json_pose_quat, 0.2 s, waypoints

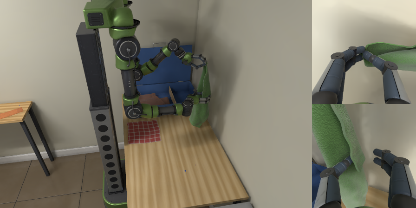R 601 -39 1112, 92 37 -8, 37 -93 0, 44, tips 0 -31 146, 12 30 147, -12 30 146. L 583 10 1335, 86 -50 -14, -12 7 -99, 0, tips 0 5 142, 12 -6 144, -12 -8 145. Base. Camera 64 -1236 1963, 12 80 -59, 99 -16 -1
{"right": {"position": [0.601, -0.039, 1.112], "rotation": [0.129, -0.723, -0.139, -0.664], "gripper": 0.044, "thumb": [0.000, -0.031, 0.146], "index": [0.012, 0.030, 0.147], "middle": [-0.012, 0.030, 0.146]}, "left": {"position": [0.583, 0.010, 1.335], "rotation": [0.327, -0.375, 0.654, -0.570], "gripper": 0.000, "thumb": [0.000, 0.005, 0.142], "index": [0.012, -0.006, 0.144], "middle": [-0.012, -0.008, 0.145]}, "base": [0.000, 0.000, 0.000]}

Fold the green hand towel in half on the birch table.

{"right": {"middle": [-0.012, 0.031, 0.146]}, "left": {"rotation": [0.327, -0.375, 0.654, -0.569], "thumb": [0.000, -0.012, 0.133], "index": [0.012, 0.008, 0.137], "middle": [-0.012, 0.007, 0.137]}}
